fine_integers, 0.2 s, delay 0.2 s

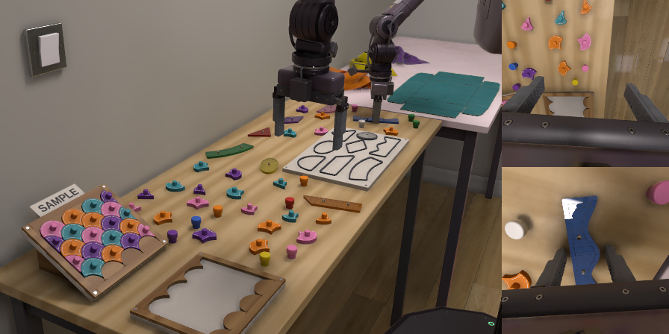R 338 -412 14, 0 0 -100, 5 -100 0, 53. L 463 408 236, 0 -1 -100, -93 36 0, 110. Base. Camera 354 1403 609, 19 -89 -40, -98 -22 1
33831,-41239,1403,-31373,-717,37,5332,46349,40829,23596,17702,-25886,55,11000,0,0,0

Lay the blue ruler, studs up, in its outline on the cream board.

33814,-41243,1428,-31374,-720,-72,472,46333,40827,23600,17699,-25884,58,11000,0,0,0
